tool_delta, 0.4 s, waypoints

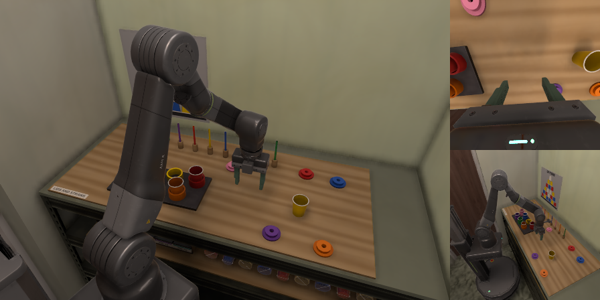R 75 705 759, 0 100 1, 95 0 -32, 72. Base. Camera 826, 0 60 80, 100 1 0

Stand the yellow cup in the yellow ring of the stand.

R522656515499500500500 B500500500
